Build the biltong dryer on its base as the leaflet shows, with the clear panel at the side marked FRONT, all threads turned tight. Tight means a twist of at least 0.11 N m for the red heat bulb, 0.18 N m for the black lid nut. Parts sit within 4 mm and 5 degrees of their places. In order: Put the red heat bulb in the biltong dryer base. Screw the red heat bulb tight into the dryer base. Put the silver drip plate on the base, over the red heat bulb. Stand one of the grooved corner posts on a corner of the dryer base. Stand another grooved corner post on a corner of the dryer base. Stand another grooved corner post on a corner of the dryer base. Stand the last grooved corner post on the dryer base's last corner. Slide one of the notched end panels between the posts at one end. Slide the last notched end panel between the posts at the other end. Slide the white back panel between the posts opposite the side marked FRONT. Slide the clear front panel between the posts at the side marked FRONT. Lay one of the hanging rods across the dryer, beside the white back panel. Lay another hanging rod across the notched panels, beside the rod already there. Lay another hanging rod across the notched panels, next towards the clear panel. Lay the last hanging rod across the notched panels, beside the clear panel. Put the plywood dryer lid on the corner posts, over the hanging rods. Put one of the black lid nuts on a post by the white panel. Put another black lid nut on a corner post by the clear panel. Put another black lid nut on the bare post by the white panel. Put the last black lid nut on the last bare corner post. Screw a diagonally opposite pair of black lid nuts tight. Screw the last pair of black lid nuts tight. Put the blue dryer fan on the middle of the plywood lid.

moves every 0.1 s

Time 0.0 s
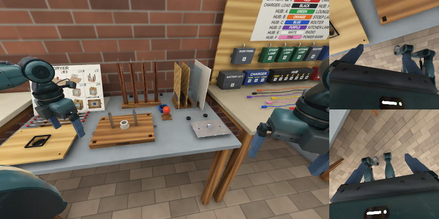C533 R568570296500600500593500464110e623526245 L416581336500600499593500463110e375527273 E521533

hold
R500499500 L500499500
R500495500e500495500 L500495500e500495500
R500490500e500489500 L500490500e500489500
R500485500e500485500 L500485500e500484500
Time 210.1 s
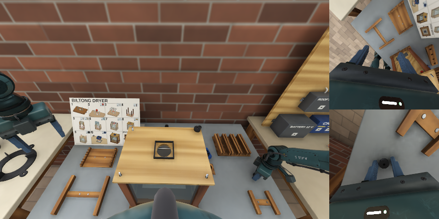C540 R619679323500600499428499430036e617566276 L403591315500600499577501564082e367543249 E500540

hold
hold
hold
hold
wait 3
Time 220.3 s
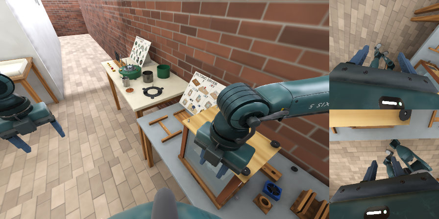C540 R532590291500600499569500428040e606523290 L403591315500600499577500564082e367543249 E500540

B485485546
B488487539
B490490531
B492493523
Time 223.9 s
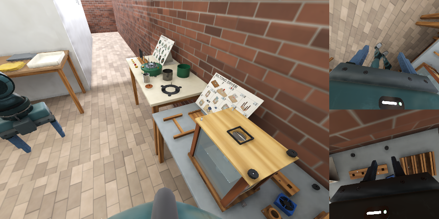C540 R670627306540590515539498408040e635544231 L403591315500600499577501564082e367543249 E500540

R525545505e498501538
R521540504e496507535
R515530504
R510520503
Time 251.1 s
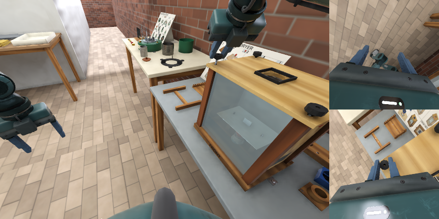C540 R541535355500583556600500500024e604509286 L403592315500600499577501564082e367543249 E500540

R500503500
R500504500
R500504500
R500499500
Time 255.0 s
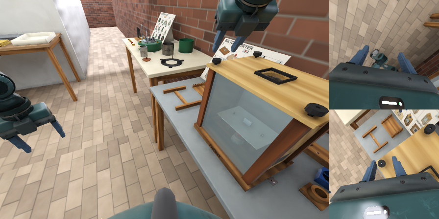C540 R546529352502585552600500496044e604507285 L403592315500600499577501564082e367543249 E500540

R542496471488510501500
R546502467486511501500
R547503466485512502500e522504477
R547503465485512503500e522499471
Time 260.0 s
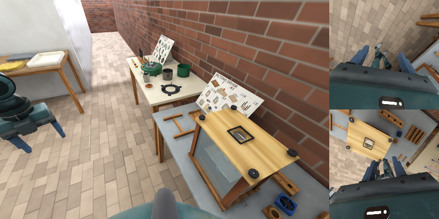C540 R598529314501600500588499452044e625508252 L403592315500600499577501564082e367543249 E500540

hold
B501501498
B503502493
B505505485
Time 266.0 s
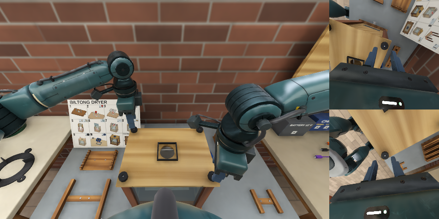C540 R535589289500600499530501595038e606510285 L471589335500600499489501599038e406550301 E500540

R500508501 L499508500
R500517502500500500497 L498517500501500500497
R500522502 L498522501
R500522501e495508508 L499522501
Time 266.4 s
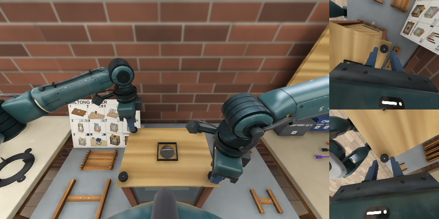C540 R535595289500600499530501595035e605513287 L470595335500600500489500599035e405552300 E500540

R500518500 L500518501e498505498
R501513500 L500513500
R500507500 L500507500
R500502500
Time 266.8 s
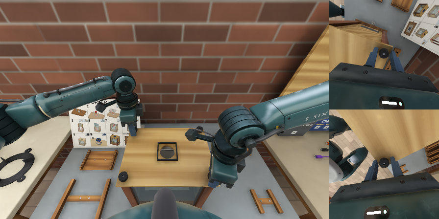C540 R535601289500600499530501595035e604515290 L470601335500600500489500599035e405554299 E500540

hold
R500499500500500500481 L500499500500499499482
hold
R500500500 L500500500500500500500
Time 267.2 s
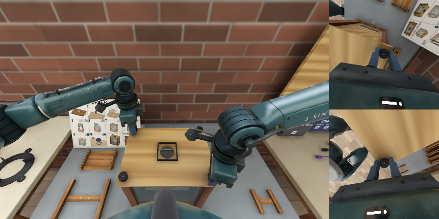C540 R535601289500600499530501595026e604515289 L470601335500600500488500599027e404555299 E500540

hold
hold
hold
R500500500500524500500 L500500500500524500500
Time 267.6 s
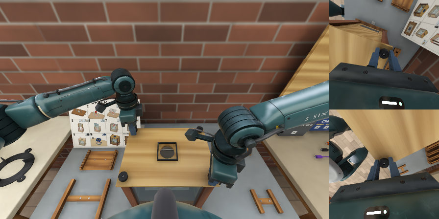C540 R535601289500600499534501594026e604515289 L470601335500600500493500600026e405554299 E500540

R500500500500548500500e500498499 L500500500500548500500
R500500500500557500500 L500500500500557500500
R500500500500557500500 L500500500500557500500
R500500500500556500500e498497500 L500500500500557500500e499494501
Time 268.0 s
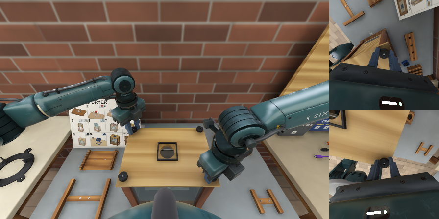C540 R535601289500600499593501537026e604515289 L470601335500600500570500571026e404553299 E500540

R500500500500558500500 L499500500500558500500
R500500500500558500500 L499500500500558500500
R500500500500558500500e498495499 L500500500500557501500
R500500500500558500500 L500500500500557501500
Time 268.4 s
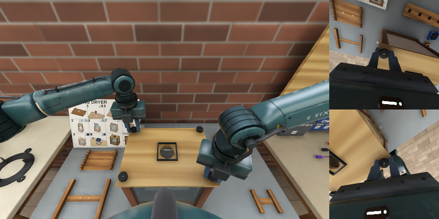C540 R535601290500600499593500462026e603513289 L470601335500600499600500504026e404552300 E500540

R500500500500557500500 L500500500500558500500e500494501
R500500500500557500500 L500500500500558500500
R500500500500557500500e498497500 L500500500500557500500
R500500500500558500500 L500500500500557500500
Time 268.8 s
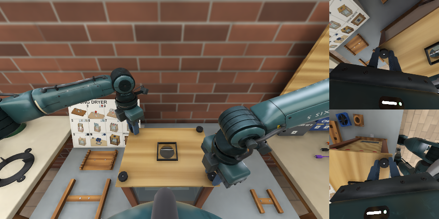C540 R535601290500600499531499405026e603512289 L470601335501600499567499426026e404550300 E500540

R500500500500557500500 L499500500500557500500
R500500500500557500500e498496500 L499500500501557500500
R500500500500557500500 L500500500501557500500
R499500500500557500500e498496500 L500500500500558501500e500495500
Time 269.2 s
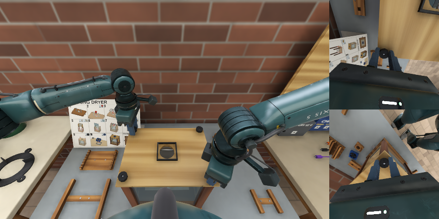C540 R535601290500600499449500414026e602511289 L470601335501600499488499401026e404549300 E500540

R500500500500558501500 L500500500500558501500
R500500500500558501500e499495498 L500500500500557500500
R499500500499558500500 L500500500500557500500
R499500500499557500500 L499500500500558500500
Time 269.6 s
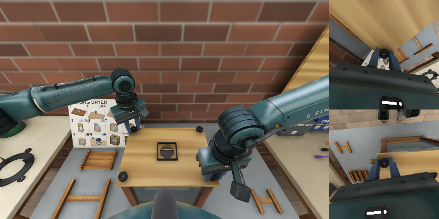C540 R535601289500600499400500495026e601509289 L470601335500600499411500454026e404548300 E500540

R500500500500557501500e499496498 L500500500500558500500e500496501
R500500500500558501500 L500500500500557500500
R499500500500558500500 L500500500500558500500
R499500501500557500500 L500500500500558500500
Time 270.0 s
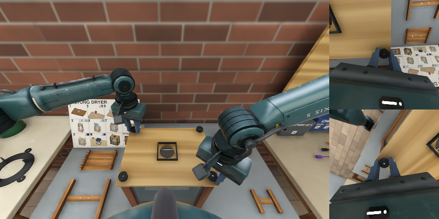C540 R535601289500600499431501573026e600508289 L470601335500600500408501539026e404547300 E500540

R500500501500553500500e498496499 L500500500500553500500e500496500
R500500500500533500500 L500500500500533500500
R500500500500512500500
hold
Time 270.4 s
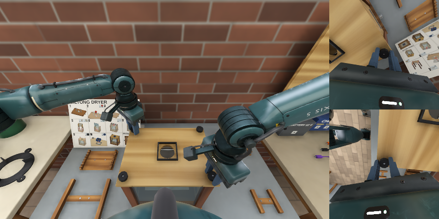C540 R535601289500600499466501594026e599507288 L470601335501600500430501572026e403546300 E500540

hold
R500500500500475500510 L500500500500475501510
R500500500500450500508e503504501 L500500500500451501508
R500500500500441500500 L500500500500442500500
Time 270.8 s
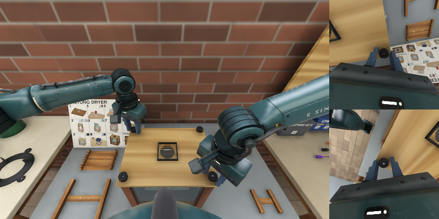C540 R535601290500600499426501568034e600508289 L470601335500600500405500532034e404547300 E500540

R500500500500440500500e502503500 L500500500500441500500
R500501500500441501500 L500500500500440500500e500501500
R500500500500441501500 L500500500500440500500
R500500500500440500500e501503501 L500500500500440500500
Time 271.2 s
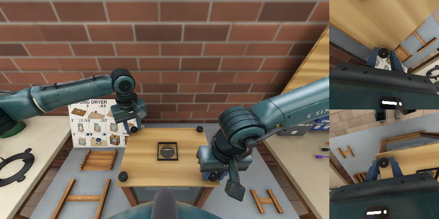C540 R535601290499600499400499496034e601510289 L470601335500600499411500455034e404548300 E500540

R500500500500440500500 L500500500500441500500
R500500500500441500500e501502500 L500500500500441500500
R500500500500441500500 L500501500500440500500e500500500
R500500500500441500500 L500500500500441500500
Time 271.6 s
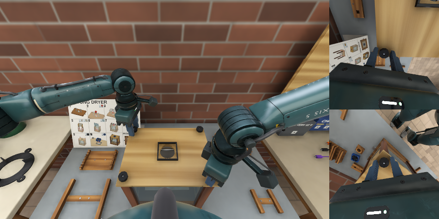C540 R535601290500600499450499413034e601510289 L470601335500600500490500400034e404549300 E500540

R500500500500440500500 L500500500500440500500
R500500500500440501500e502503499 L500500500500441500500
R500500500500440501500 L500500500500441500500
R500500500500441500500e501502500 L500500499500441500500e501501499
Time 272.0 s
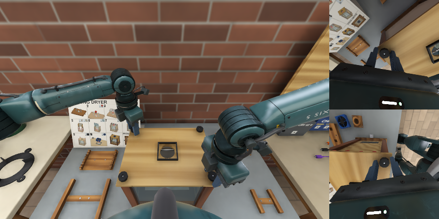C540 R535601290500600499537499407034e603512289 L470601335500600500572500430034e404550300 E500540

R500500500500441500500 L500500500500441500500
R500500500500441500500e501503501 L500500500500441500500
R500500500500441500500 L500501500500440500500
R500500500500441500500e501501500 L500500500500441500500
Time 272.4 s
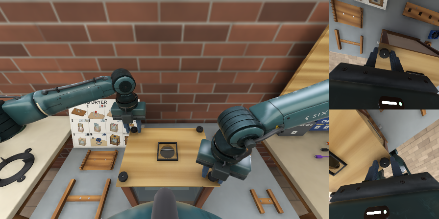C540 R535601290500600499596500471034e603514289 L470601335500600500599500512034e404551300 E500540

R501500500500441500500 L500500500500441500500
R500500500500440500500e501501500 L500500500500440500500e500501499
R500500500500440500500 L500500500500440500500
R500500500500441500500e501500500 L499500500500441500500
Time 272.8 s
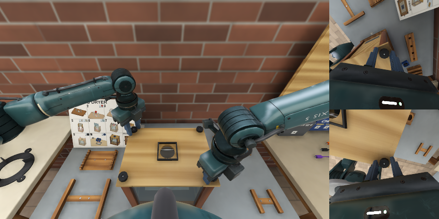C540 R535601290500600499582501557034e604515289 L470601335500600499552501585034e404553300 E500540

R500500500500449500483 L500500500500449500483
R500500500500489500500 L500500500500489500500
R500501500500534500500e499498500 L500500500500534500500
R500500500500555500500 L500500500500555500500
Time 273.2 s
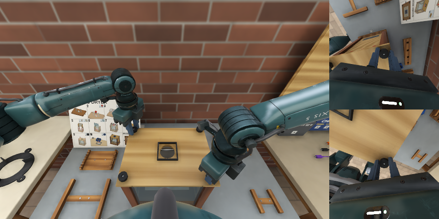C540 R535601290500600499585501553025e604514289 L470601335500600499556501583026e405553300 E500540

R500500500500559500500 L500500500500559499500e498493500
R500500500500558500491 L500500500500558500500
R500500500500558500500e498497500 L500500500500558500500
R500500500500558500500 L500500500500558500500
